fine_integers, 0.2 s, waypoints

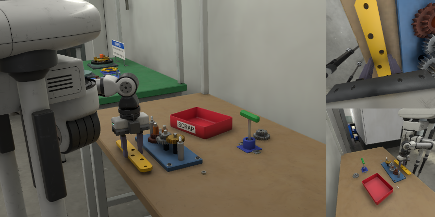R 498 152 845, 0 0 -100, 97 -25 0, 39. Base. Camera -105 -815 1340, 58 76 -30, 79 -62 -5
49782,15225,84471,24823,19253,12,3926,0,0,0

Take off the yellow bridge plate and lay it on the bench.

49798,15208,83481,24841,19271,61,2798,-1,-5,-1
